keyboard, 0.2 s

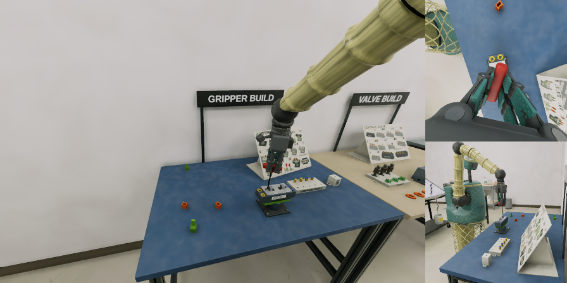R 248 321 497, -1 100 0, 29 0 96, 19. Base. Camera 559, 0 39 92, 100 0 0

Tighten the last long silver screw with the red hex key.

> a1 r2 w1 q13 x19
